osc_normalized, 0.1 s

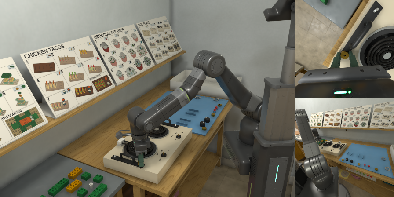R -155 600 82, 0 0 -100, 99 12 0, 26. Base. Camera -1191 588 830, 92 -3 -39, -4 -100 -3

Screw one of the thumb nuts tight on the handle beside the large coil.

[-0.003, -0.002, 0.002, 0.000, 0.000, -0.332, 1.00, 0.000, 0.000, 0.000]
